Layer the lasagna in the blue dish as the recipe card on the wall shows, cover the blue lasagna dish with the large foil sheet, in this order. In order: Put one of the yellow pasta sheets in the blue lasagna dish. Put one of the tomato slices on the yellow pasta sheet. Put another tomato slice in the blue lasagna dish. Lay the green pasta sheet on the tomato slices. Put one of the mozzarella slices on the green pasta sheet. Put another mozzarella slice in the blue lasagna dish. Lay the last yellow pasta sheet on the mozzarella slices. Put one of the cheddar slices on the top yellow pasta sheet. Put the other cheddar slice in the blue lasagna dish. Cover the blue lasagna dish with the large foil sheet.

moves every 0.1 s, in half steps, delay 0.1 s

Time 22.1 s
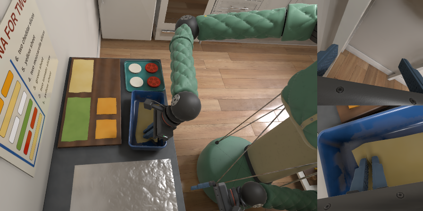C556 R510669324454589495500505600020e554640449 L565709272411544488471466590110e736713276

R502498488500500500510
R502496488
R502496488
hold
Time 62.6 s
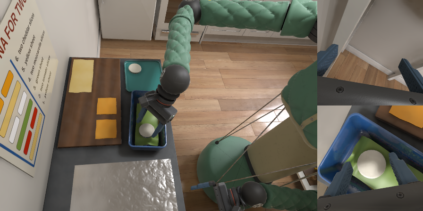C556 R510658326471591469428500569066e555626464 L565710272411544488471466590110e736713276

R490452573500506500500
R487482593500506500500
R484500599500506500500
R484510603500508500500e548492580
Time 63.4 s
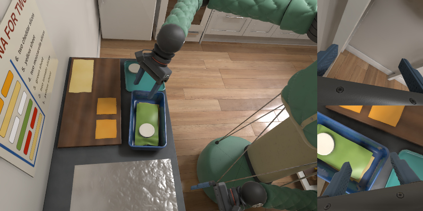C556 R504651363468590472435500576070e570618493 L565709272411544488471466590110e736713276

R486508603502508500500
R486508601502506500500
R487510597500506500500
R485508597500508502500e555482551
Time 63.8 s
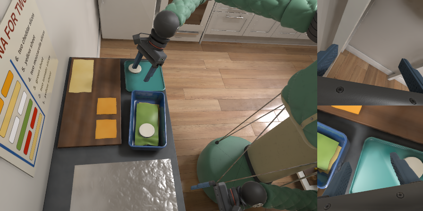C556 R501653385467591474439500579070e583616507 L565709272411544488471466590110e736713276

R488506589500508500500
R492504566
R495504546500504500500
R499500520
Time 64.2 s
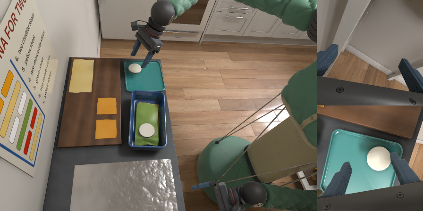C556 R498655404465590475443501582070e594613516 L565709272411544488471466590110e736713276

R501498506
hold
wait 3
R503496496
hold
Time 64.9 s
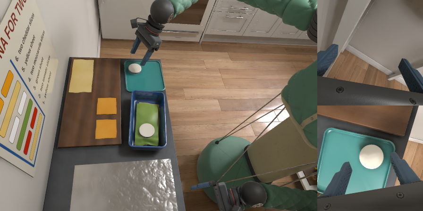C556 R497656407465590475444500583070e596612518 L565709272411544488471466590110e736713276

hold
hold
R495512493502500500500
R489530490
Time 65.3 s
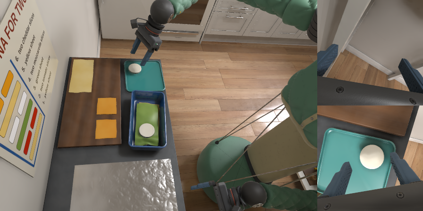C556 R497656407465590476444500583070e595612518 L565709272411544488471466590110e736713276

R486542488
R487544490
R495540493
R500532498
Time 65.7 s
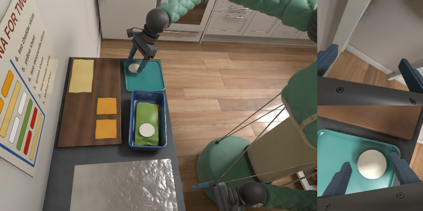C556 R494666404465591476443500582070e593616515 L564710272411545488471466590110e736713276

R502516498
hold
R502496498
R502496498500498500483
hold
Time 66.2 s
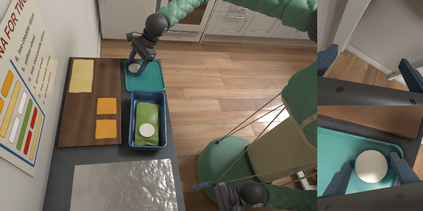C556 R494669404465591476444500583070e593618515 L565709272411544488471466590110e736713276

hold
hold
hold
hold
R502480498
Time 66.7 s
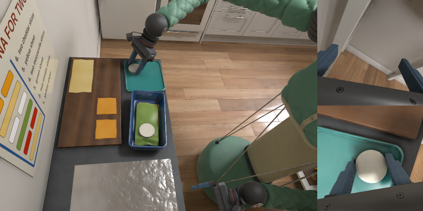C556 R494669404465591476443500582054e593618515 L565709272411544488471466590110e736713276

R502458498
R502428498e490472500
R505410493
R512412465
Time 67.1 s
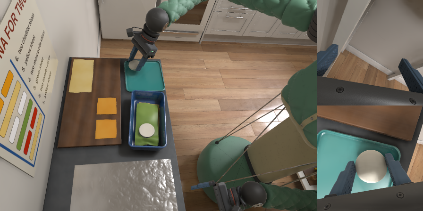C556 R494662404465591476443500582054e593615515 L565710272411545488471466590110e736713276

R520430434
R524458413
R528484397
R531496394
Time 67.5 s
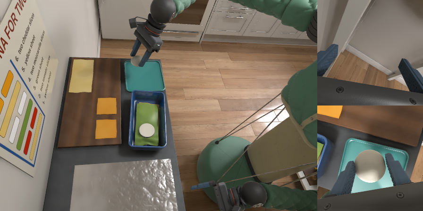C556 R497647392465591476443500582054e585612510 L565709272411544488471466590110e736713276

R531496394e441516436
R531496394500500502500e440514430
R531496396e443518426
R530498397e445520425
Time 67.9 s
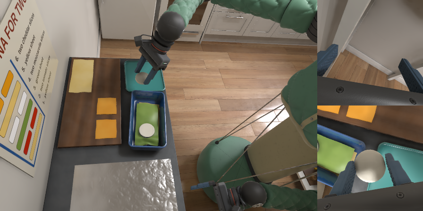C556 R503647370465590476443500582054e573616496 L564709272411545488471466590110e736713276

R527496407e452518430
R521496428e463512441
R516496452
R510498475
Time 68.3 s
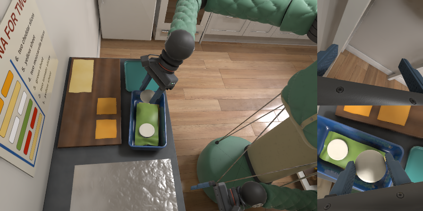C556 R509647350465590476443499582054e563619482 L564710272411545488471466590110e736713276

hold
hold
hold
hold
R500510498
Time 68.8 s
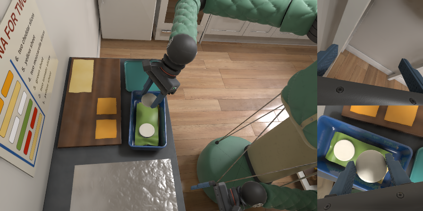C556 R510647347465590476443500582054e561620480 L565709272411544488471466590110e736713276

R500526498
R502546498
R500556500500502500500
R500554500
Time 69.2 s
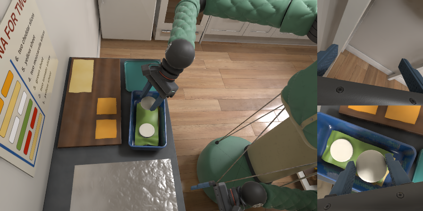C556 R509653347465590476443500582054e562623480 L565710272411545488471466590110e736713276

R502544498
R504534499
R502526498500500500512
R502512498
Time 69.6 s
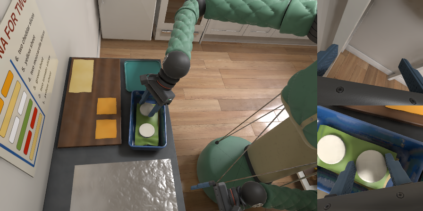C556 R509664347465590476444500583054e564628480 L565709272411544488471466590110e736713276

hold
hold
hold
hold
R500480498
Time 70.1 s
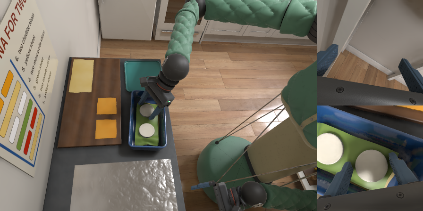C556 R509666347465590476444500583066e565629480 L565710272411544488471466590110e736713276

R500460498e490480496
R500436500e488470498
R493422503500500500464e486466496
R466426511500506500500e485466494
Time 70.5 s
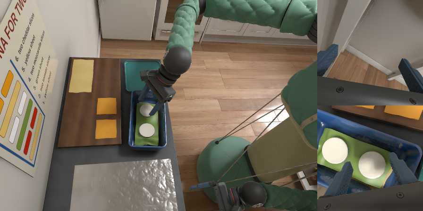C556 R509656348465590476444500583066e563625480 L565709272411544488471466590110e736713276

R436444522500514502500
R414470531500520502500
R408492534500520502500
R405500536500520502500
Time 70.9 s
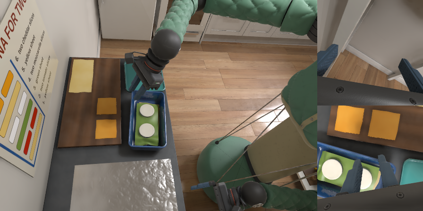C556 R494647353462590479453500588030e561619479 L565710272411545488471466590110e736713276

R405500536499522504500
R405500536499522504500
R408500534499520504500
R404498533499520504500e482492473
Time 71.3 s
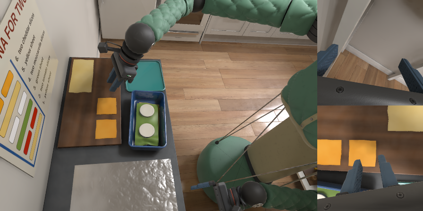C556 R473648361458590485467500594030e559619477 L565709272411544488471466590110e736713276

R408498534499520504500
R410498534502520502500
R420500530502518502500
R438498523499514504500
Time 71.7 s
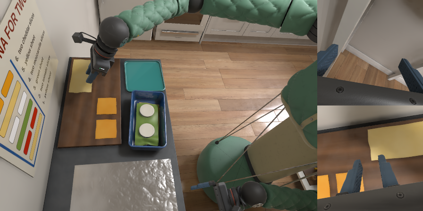C556 R453648369455589492481500598030e556617472 L565710272411545488471466590110e736713276

R459496516499510504500
R481496507
hold
hold
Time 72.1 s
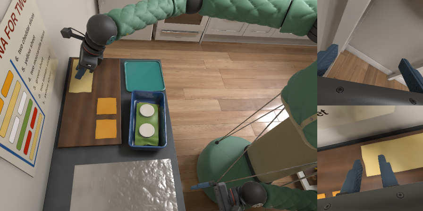C556 R444649372454588494487500599030e554616468 L565709272411544488471466590110e737713276

hold
R499512496500502500500
R495530495
R493550495
R490556496
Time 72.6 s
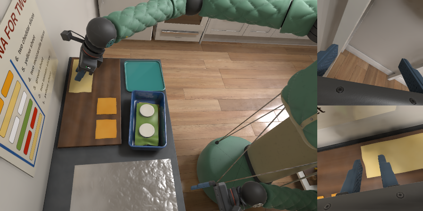C556 R444652371454588494488500599030e554618467 L565709272411544488471466590110e737713276

R494554497500502500500
R496542497
R501532496
R501526496
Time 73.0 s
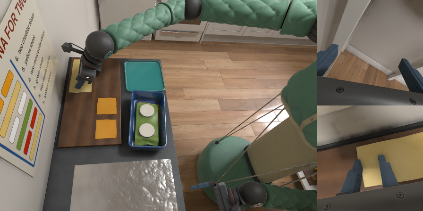C556 R442664371454588495489500599030e554623465 L564710272411545488471466590110e737713276

R500514498
hold
hold
R502502498500500500497
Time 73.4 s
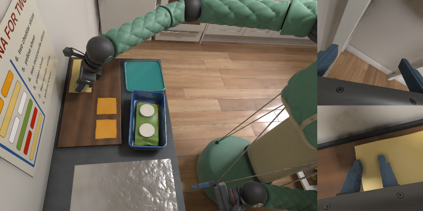C556 R442667371453588495489500599030e555624465 L565709272411544488471466590110e737713276

hold
hold
R502502498500500500497
R502502500500500500497
hold
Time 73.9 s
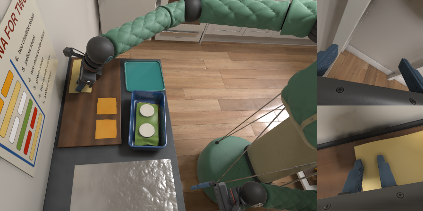C556 R442667371453588495489500599026e555624465 L565710272411544488471466590110e736713276

R502502500500500498497
hold
R502502498502500500497
hold
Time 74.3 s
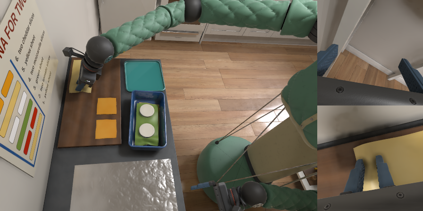C556 R442667371454588494489500599022e555624465 L565710272411544488471466590110e736713276

R502502498500500500497
hold
R502502500500500500497
hold
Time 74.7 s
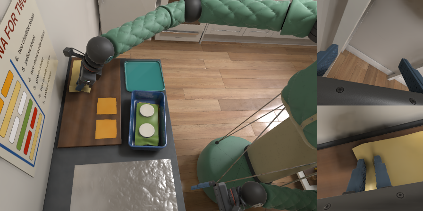C556 R442667371453588495489500599017e555624465 L565710272411544488471466590110e736713276

R502502500500500498497
hold
R502502500500500500497
hold
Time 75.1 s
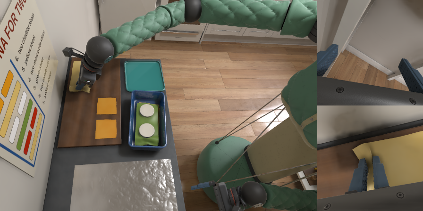C556 R442667371454588494489500599012e555624465 L565709272411544488471466590110e736713276

R502502500502500500497
hold
hold
hold
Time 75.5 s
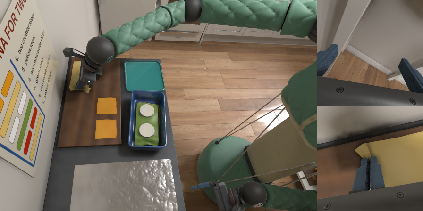C556 R442667371453588495489500599004e555624465 L565709272411544488471466590110e736713276

R502486502
R501466504
R501434508
R502412511
R502400511
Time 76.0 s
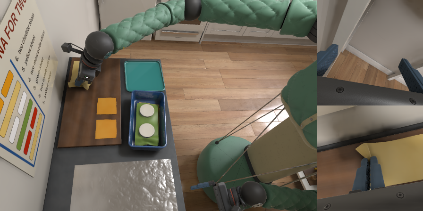C556 R441661372453588495489500599004e554621466 L564710272411545488471466590110e736713276

R502396511
R506398513
R514396512e495456507
R539408510500502500500e499458516
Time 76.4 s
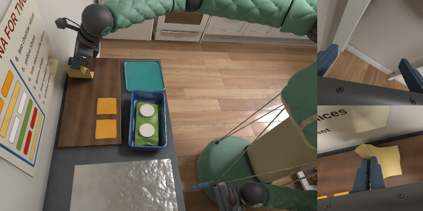C556 R442640375453588495488500599004e553613468 L565709272411544488471466590110e737713276

R564424504
R585450497500504500500
R598472493
R603486492500504498500
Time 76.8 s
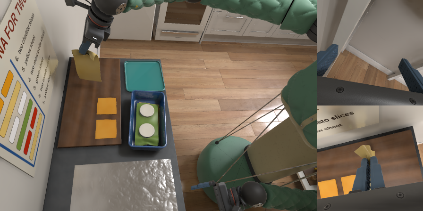C556 R454624376453588496490500600004e555606475 L565709272411544488471466590110e737713276

R604490492500504498500
R607492491500504498500
R605490490500504498500
R607488491500504500500
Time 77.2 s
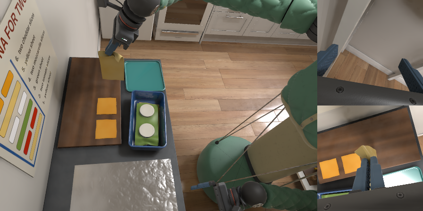C556 R475622375453588497493500600004e560606483 L565709272411544488471466590110e737713276

R605488490500504500500
R601490492498504498500
R592492492e510496514
R572494493500502498500
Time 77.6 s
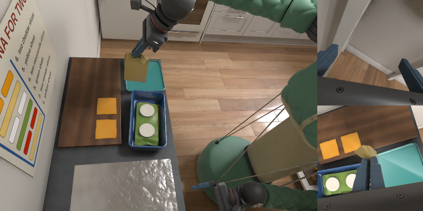C556 R497619374453588498496500600004e564607488 L565709272411544488471466590110e736713276

R552496494
R525498496
R509498497
hold
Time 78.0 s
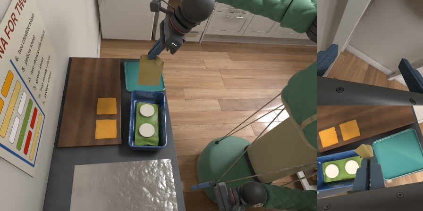C556 R508619373453588498497500600004e565606490 L565709272411544488471466590110e736713276

hold
R505508483
R505522466
R504540448
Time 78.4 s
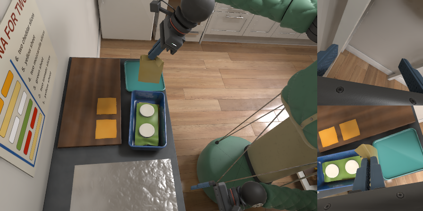C556 R508619372454589498497500600004e564606489 L565709272411544488471466590110e736713276

R504550434500502500500
R503554430
R505554428
R507554428502500502500
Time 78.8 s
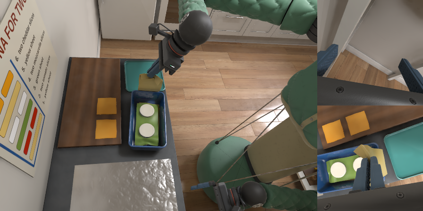C556 R509630359454589499498500600004e559612479 L564710272411545488471466590110e736713276

R506554426
R504552426
R505552428
R504550434498500500500
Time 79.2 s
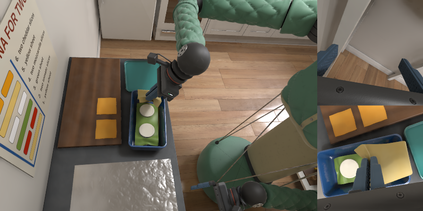C556 R509642344453588500498499600004e553620465 L565709272411544488471466590110e736713276

R505548440496500499500e489528454
R502542450496500501500
R503540454494500501500
R505540458494500501500
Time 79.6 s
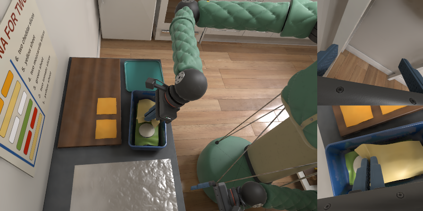C556 R510653331453588498498501600004e551625455 L565710272411544488471466590110e736713276

R503536466494500501500
R503530482
R503522496498500500509
R502512498
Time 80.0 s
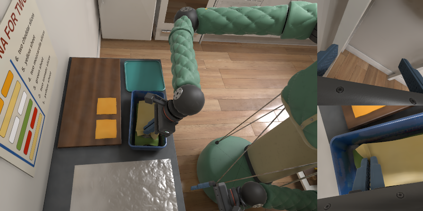C556 R510662324453588495498505600004e551631450 L565710272411545488471466590110e736713276

R501504494500500500512
R502500488
R502498488500500500509
R502496488
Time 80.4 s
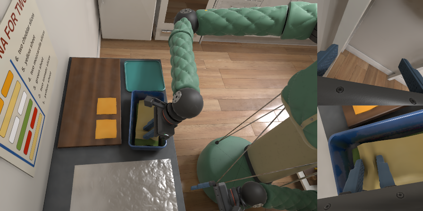C556 R510664323453588495498505600024e551632449 L565710272411544488471466590110e736713276

R502496490
R503498494
hold
hold
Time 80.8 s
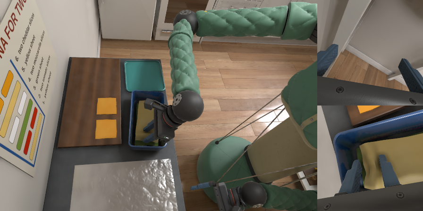C556 R510664321453588495498505600033e550633447 L565710272411545488471466590110e736713276

hold
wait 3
R502482500
R502464500
R498442500
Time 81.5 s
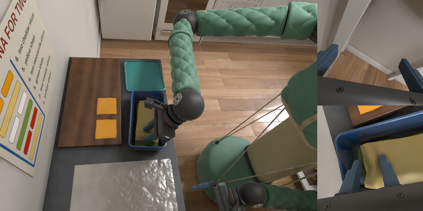C556 R510661321453588495498505600033e550632447 L565710272411545488471466590110e736713276

R490430500500498500497
R461440506502496500500
R431462511504492499500
R413488513504492499500e492474499
